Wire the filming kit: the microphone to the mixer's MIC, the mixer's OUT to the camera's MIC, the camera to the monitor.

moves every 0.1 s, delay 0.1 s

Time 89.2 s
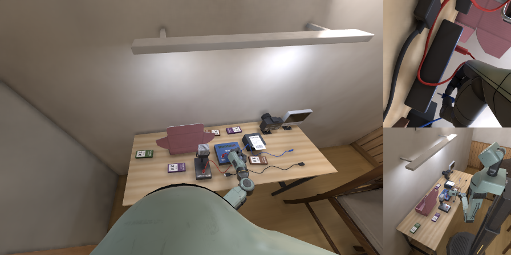C550 R581694359563526573425497566000t521542629i524566632m508555575r486552567e501667247

R499501499
R498503498
R498504498
R499504499
R500504500
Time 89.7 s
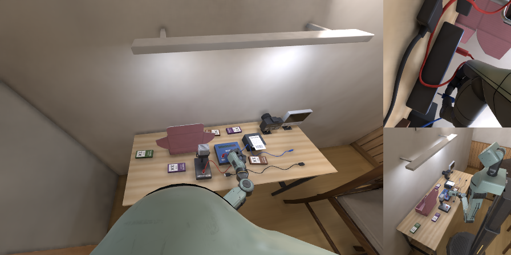C550 R580695359563526573425497566000t521542629i524566632m508555575r486552567e500667246

R500504500
R500503500t502507497i502492495m500499501r500500501
Rt502508496i502491495
Rt502509496i502490494
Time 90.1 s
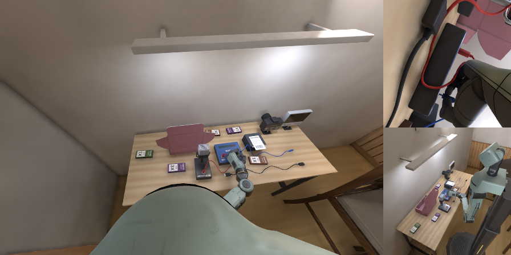C550 R580696359563526573425497566000t521542629i525566632m508554575r486552567e500667246

Rt502510495i502489493
Rt502511495i502488493
Rt502512495
R500501500
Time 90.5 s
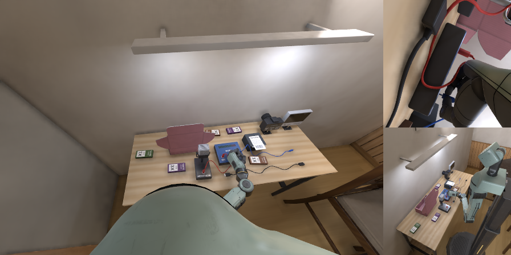C550 R580696359563526573425497566000t522542629i525566632m508554576r486552568e500667246

R500502501t502512494
R500504502
R500505502
R500506501
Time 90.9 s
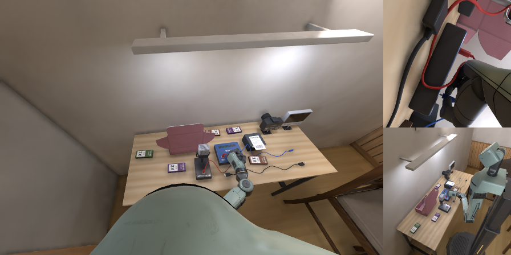C550 R580697359563526573425497566000t521542629i524566632m508554576r486552568e501667247

R500506500
hold
hold
R500501500
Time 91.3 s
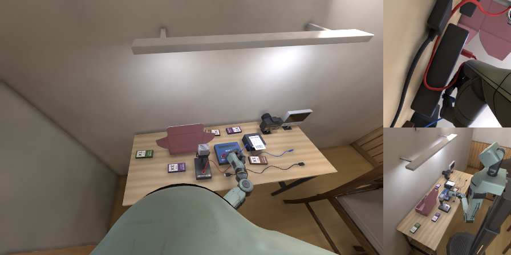C550 R580697359563526573425497566000t521542629i524566632m508554576r486552568e501667247

R500499501t502508496i502492494m500500503r500499502
Rt501501498i500502497m500498508r500497508
Rt501496499i499508498m500499506r500498507
R500499500t501495500i499509499m500500510r500497509
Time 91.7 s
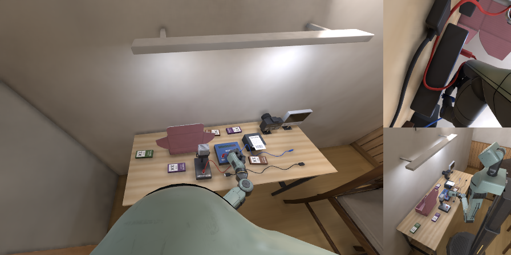C550 R580697359563526573425497566000t521542629i525567631m508553579r486551570e501667247

Rt501494501i499508500r500499506
R501495500t500498501i499505500
R502491501499500500500m500500502
R502488502
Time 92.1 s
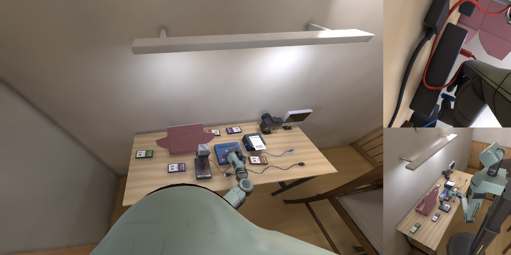C550 R580696359563526573425497566009t522537629i523577630m508553589r486548580e501667247

R502487502500500501500
R502487501500500501500
R502489501i500499500
R501494501i500498500
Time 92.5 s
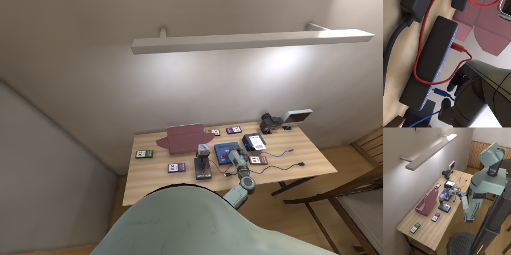C550 R581691360562527573425497566008t522538629i523578630m508552590r486548580e501667247

hold
Ri500498500
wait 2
Rt500503500i500496500
Ri500495500
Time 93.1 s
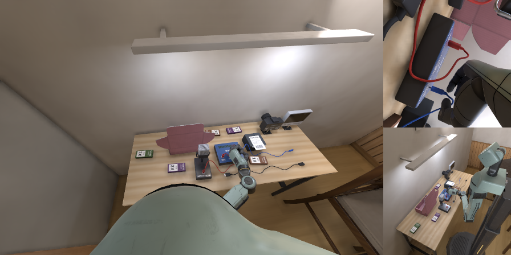C550 R582689360563527573425497566007t522538629i524575630m508552590r486548580e502667247

Rt500503500i501495500
Rt500503500i501495500
Rt500503500i501495500
Rt500503500i500495500
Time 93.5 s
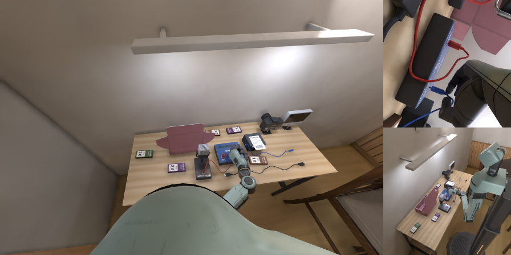C550 R582690360563527573425497566000t522541629i525569631m508552590r486548580e502667247

Rt500504500i500495500
Rt500505500i500501500
Rt500505499
Rt500506499i500501499
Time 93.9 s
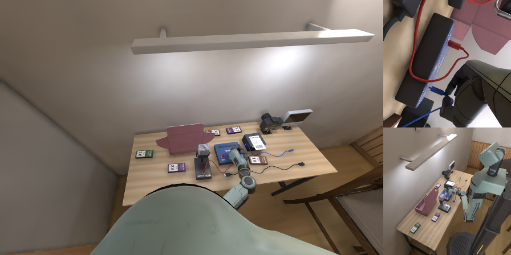C550 R582689360563527573425497566000t522544630i525567632m508552590r486548580e502667247

Rt501506499
hold
Rt501501499
Rt502510493i502489494m500500498r500500498
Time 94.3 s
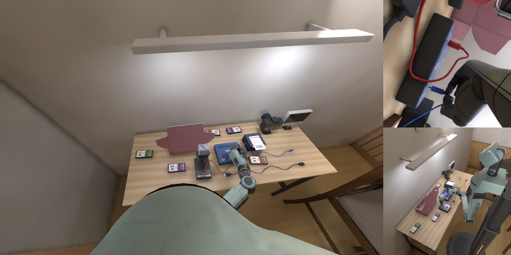C550 R582690360563527573425497566000t522548630i524569631m508552590r486548580e502667247

Rt503520487i504480488m500499496r500500496
Rt505526482i506476483
Ri505478485m500500496r500500496
R500502500499500500500t505522485m500500496r500500497
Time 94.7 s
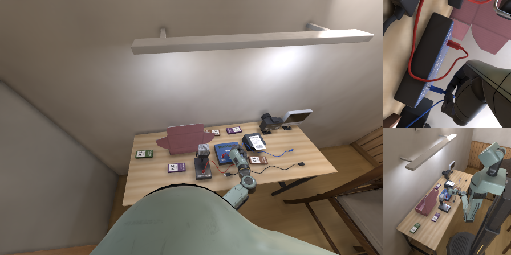C550 R582689360563527573425497566000t522552627i525564628m508552586r486548576e502667247

R500502500m500500496r500500497
Rm500500496r500501497
Rm500500496r500501497
Ri505480487m500500496r500501497
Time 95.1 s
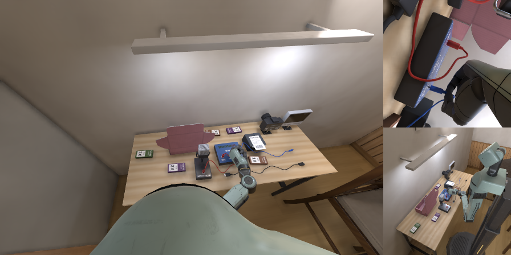C550 R582689360563528573425497566000t522552627i525564628m508552581r486549572e502667248

Rm500501497r500501497
Rm500501498r500501497
Rm500502498r500501498
Rr500501499
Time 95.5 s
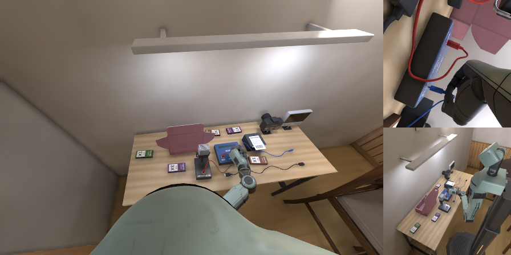C550 R582689360563528573425497566000t522552627i525564628m508553577r486551568e502667248

R500505500
R500507500
R500510499
R500513499
R499516500
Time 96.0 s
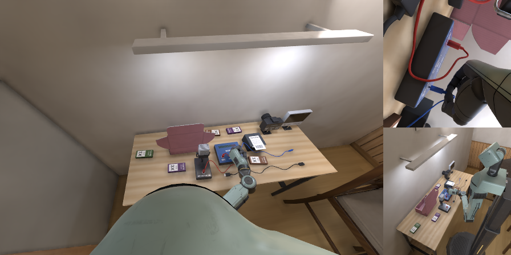C550 R582689361563527573425497566000t522553627i525564628m508554576r486551568e502667248

R498518500i505479487
R498520499
R498522499
hold
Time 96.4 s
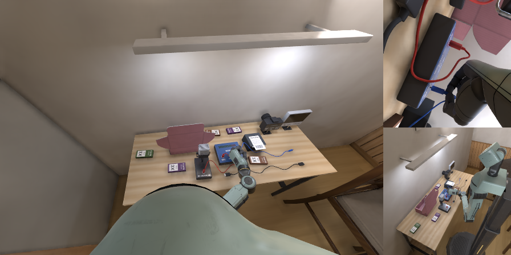C550 R582691361563527573425497566000t518553627i525565629m508554576r486551568e503667249

hold
hold
R497519499
R497520499
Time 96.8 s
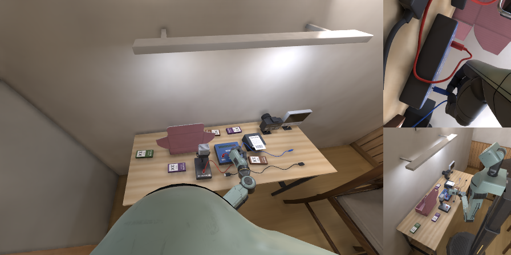C550 R583691361563527573425497566000t515554625i525565630m508554576r486551568e503667249

R497520499
Rt512519488i505477484
hold
hold
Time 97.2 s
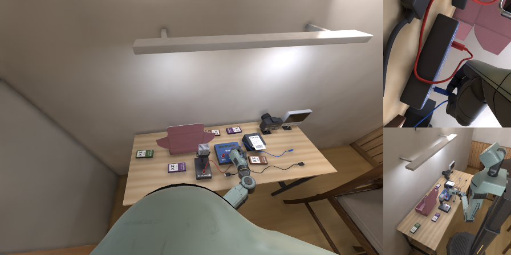C550 R583692361563527573425496566000t513555625i525565630m508554576r486551568e503667249

R497521498
R497522498
R497523498
hold
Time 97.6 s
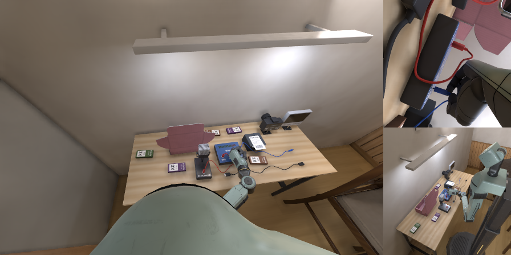C550 R583692361563527573425496566000t513555624i525565630m508554576r486551568e503667249

hold
R497521498
R498520499
hold
R499518499
R499515498t513520488
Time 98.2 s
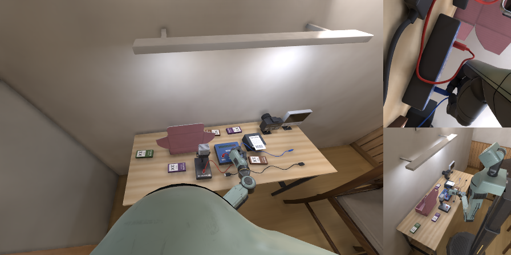C550 R583693361563528573425496566000t513555625i525564630m508554576r486551568e503667249

R499514497
hold
R500515498
hold
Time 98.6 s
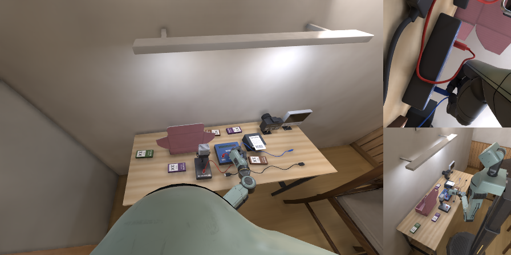C550 R583693361563528573425496566000t513556625i525564630m508554576r486551568e504667249

hold
hold
R499507498t512517489i504480486m500500501r500500501
R499500498t508503497i502493494m500499506r500499505
R500499498t508486503i499509500m500501509r500500508
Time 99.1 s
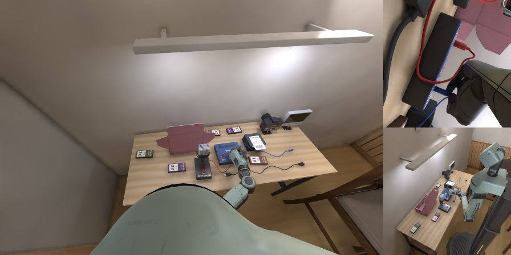C550 R583693361563528573425496566000t513556625i525564630m508554576r486551568e504667249

Rt507479504i497515501m500499511r500498510
Rt504479503i497516501m500499508
Rt504487502r500498504
Rt502496500i500502500
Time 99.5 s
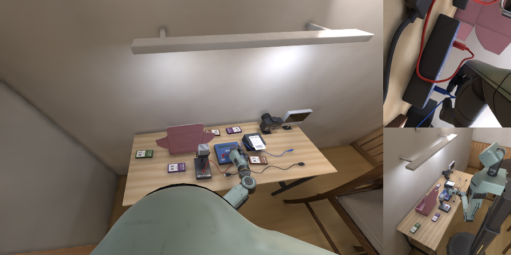C550 R582692360563528573425497566010t520536629i523577630m508553588r486549578e503667248

R500500500t501501500i500499500
R498497495
R495494489
R494490484
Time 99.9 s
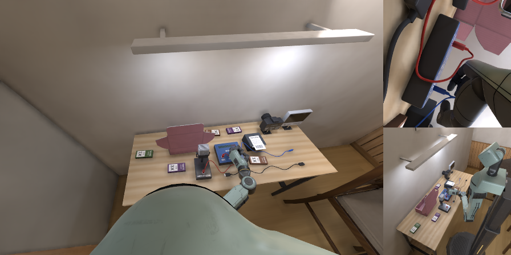C550 R582692359563528573425497566014t522533629i523580630m508552589r486548580e502667247

R495486480
R498481476
R500478475
R501481480
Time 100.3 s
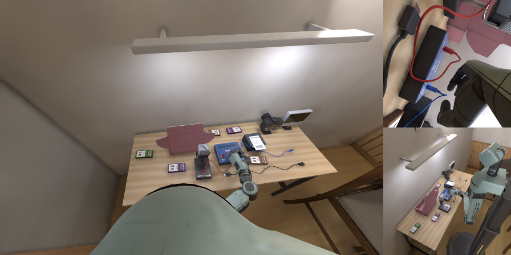C550 R580686351563528573425497566014t522533629i523580630m508552589r486548580e497667243

R501487487
R501494494
hold
hold
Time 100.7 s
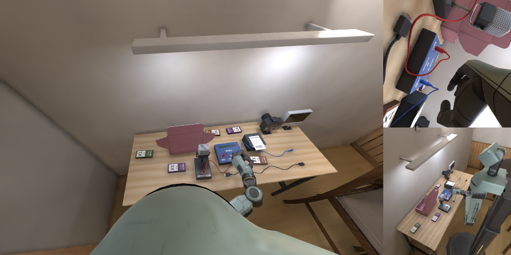C550 R581680344562528573425497566014t522533629i523580630m508552589r486548580e494667242

R500495497
R500487494
R501477493499500501500
R501466494498499502500
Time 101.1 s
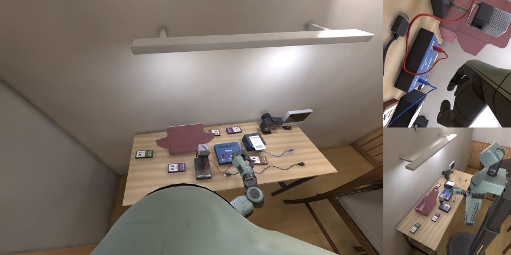C550 R581677343563528573425497566014t522533629i523580630m508552589r486548580e494667242

R501454497
R501447500498500501500
R501444502
R500443504500500500500
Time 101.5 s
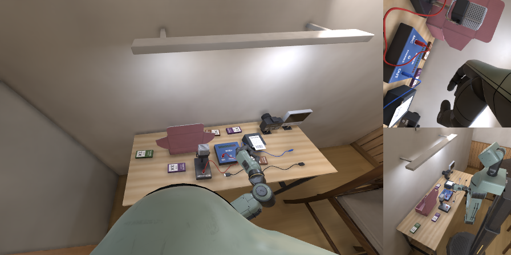C550 R581658341561531572424498565014t522533629i523580630m508552589r486548580e499667245

R500443505501500499500
R499445505502500499500
R499452504502500499500
R500460503502500499500
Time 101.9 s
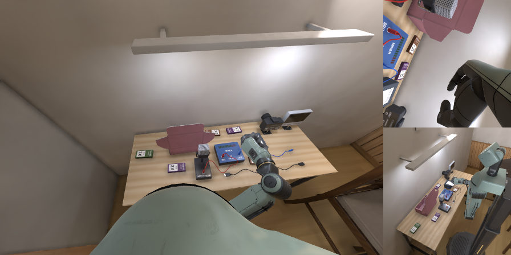C550 R581633343562531572425498566014t522533629i523580630m508552589r486548580e511666251

R500472503502500499500
R499483502
R499492501501500499500
R500497500
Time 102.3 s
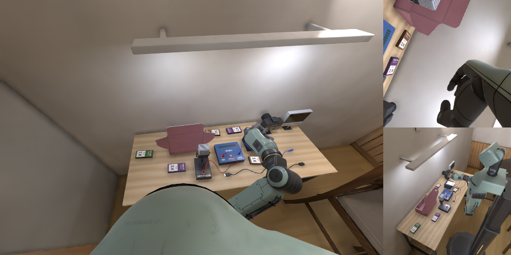C550 R581620344562529573425497566014t522533629i523580630m508552589r486548580e519664256

hold
hold
R500501500
B500500502
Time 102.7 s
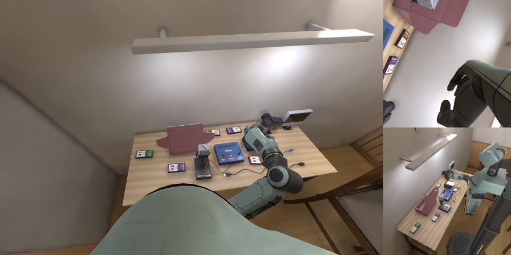C550 R581619344563528573425497566014t522533629i523580630m508552589r486548580e519664256

B500500507
B500500513
B500500518
B500500522
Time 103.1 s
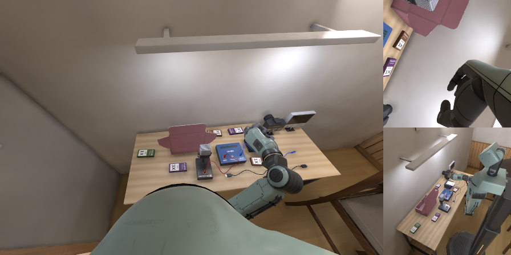C550 R581620344563528573425497566014t522533629i523580630m508552589r486548580e519664256

B500500526
B500500531
R499500500 B500500536
B500500540
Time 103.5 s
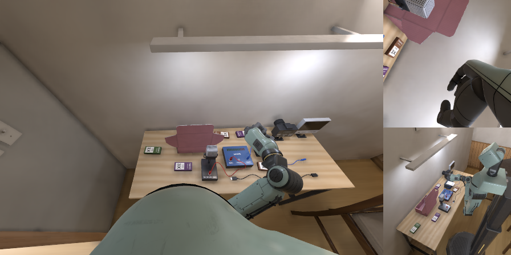C550 R581620344563528573425497566014t522533629i523580630m508552589r486548580e520664256

R499500501 B500500544
B500500548
B500500551
B500500554
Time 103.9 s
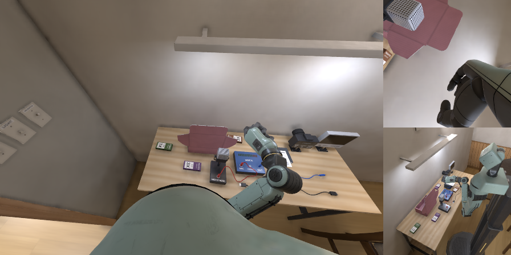C550 R580620345563528573425497566014t522533629i523580630m508552589r486548580e520664256

B500500557
B500500561
B500500563
B500500565
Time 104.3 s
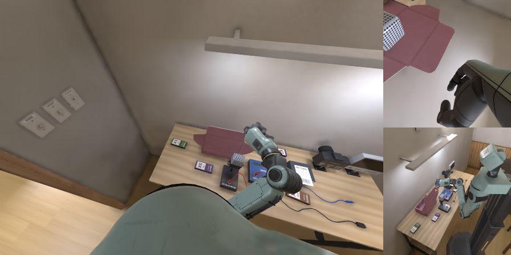C550 R580620345563528573425497566014t522533629i523580630m508552589r486548580e520664256

B500500566
B500500568
B500500569
B500500570
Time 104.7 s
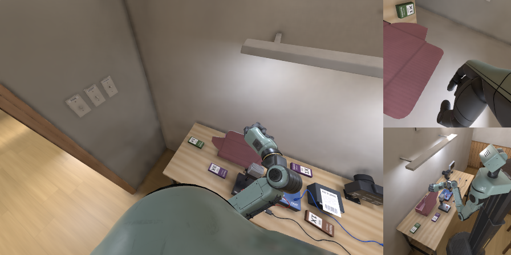C550 R580620345563528573425497566014t522533629i523580630m508552589r486548580e520664256

B500500571
B500500571
B500500570
B500500569
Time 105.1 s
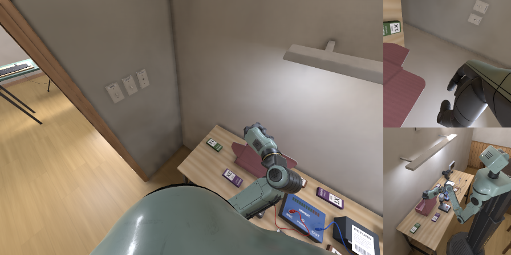C550 R580620345563528573425497566014t522533629i523580630m508552589r486548580e520664256

B500500569
B500500568
B500500565
B500500563
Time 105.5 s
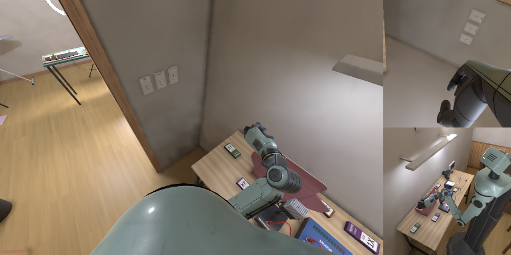C550 R580620345563528573425497566014t522533629i523580630m508552589r486548580e520664256

B500500561
B500500559
B500500556
B500500552
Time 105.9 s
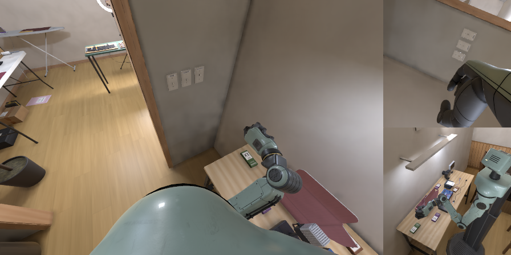C550 R580620345563528573425497566014t522533629i523580630m508552589r486548580e520664256

B500500549
B500500545
B500500541
B500500537
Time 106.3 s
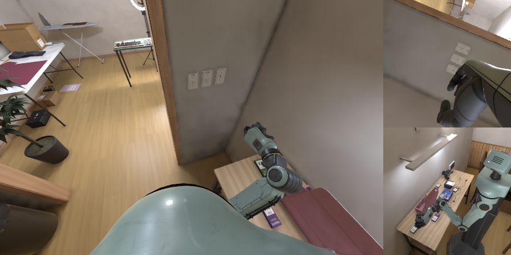C550 R580620345563528573425497566014t522533629i523580630m508552589r486548580e520664256

B500500533
B500500529
B500500524
R501500499 B500500519
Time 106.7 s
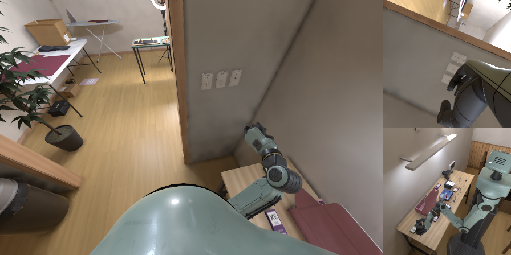C550 R580620345563528573425497566014t522533629i523580630m508552589r486548580e519664256

B500500513
B500500508
B500500504
B496500501
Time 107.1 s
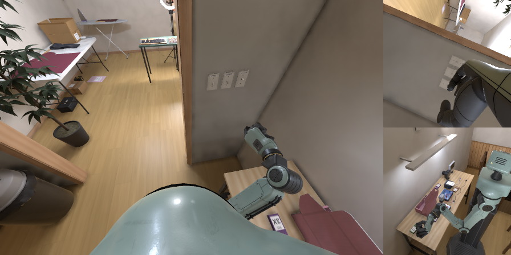C550 R581620344563528573425497566014t522533629i523580630m508552589r486548580e519664256

B488500500
B478500500
B468500500
B459500500
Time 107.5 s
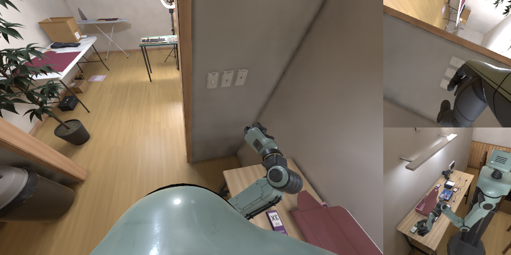C551 R581620344563528573425497566014t522533629i523580630m508552589r486548580e519664257

B452500500
B447500500
B444500500
B442500500
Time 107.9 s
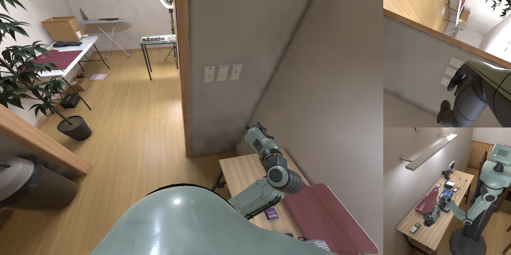C550 R581620344563528573425497566014t522533629i523580630m508552589r486548580e519664259

B441500500
B442500500
B446500500
B451500500
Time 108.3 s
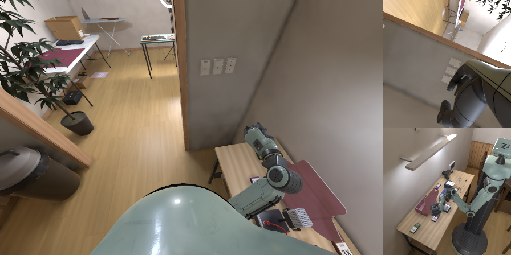C550 R581620344563528573425497566014t522533629i523580630m508552589r486548580e519664259

B458500500
B466500501
B475500501
B484500500
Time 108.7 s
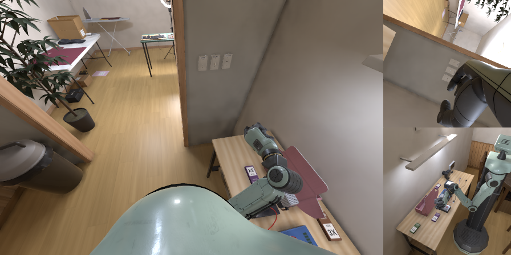C550 R581619345562528573425497566014t522533629i523580630m508552589r486548580e519664258

hold
B500500497
B501500493
R500500501 B500500487
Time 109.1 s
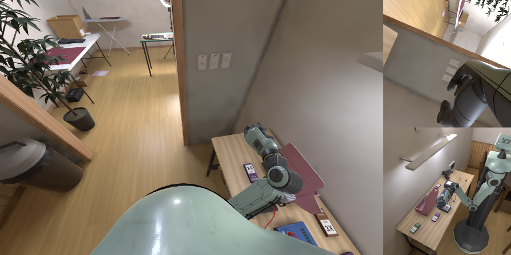C550 R581620344563528573425497566014t522533629i523580630m508552589r486548580e519664256

B500500482
B500500478
B500500473
R500500501 B500500469
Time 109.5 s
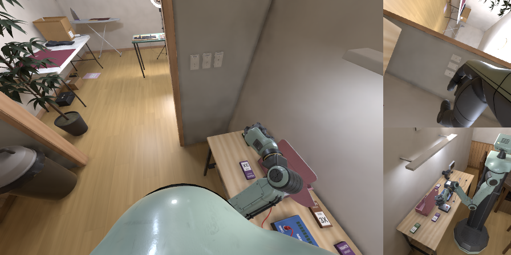C550 R581619344563528573425497566014t522533629i523580630m508552589r486548580e519664257

B500500465
R501500499 B500500461
B500500456
B500500452
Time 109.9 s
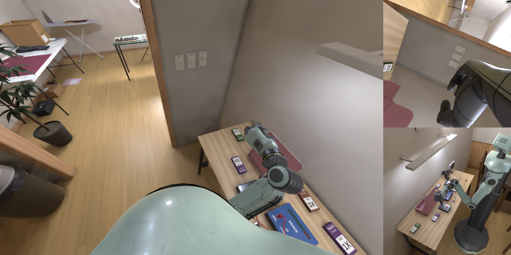C550 R581620344563528573425497566014t522533629i523580630m508552589r486548580e519664256

R500500500 B500500449
B500500446
B500500443
B500500441
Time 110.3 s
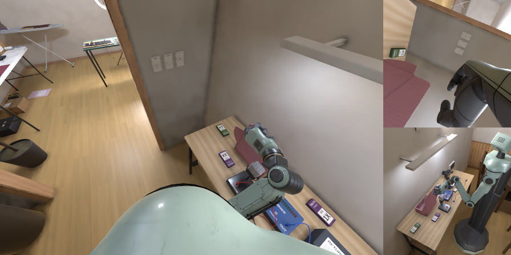C550 R581620344563528573425497566014t522533629i523580630m508552589r486548580e519664256

R500500500500501500500 B500500438
B500500436
B500500434
R500500499 B500500432
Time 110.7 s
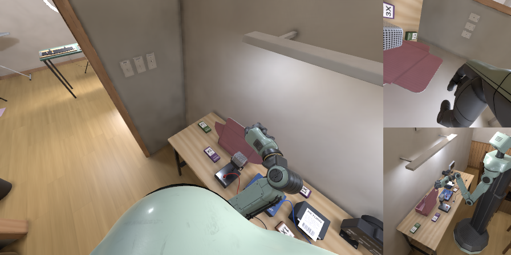C550 R581620344563528572425497566014t522533629i523580630m508552589r486548580e518664256

B500500431
B500500430
B500500430
B500500429
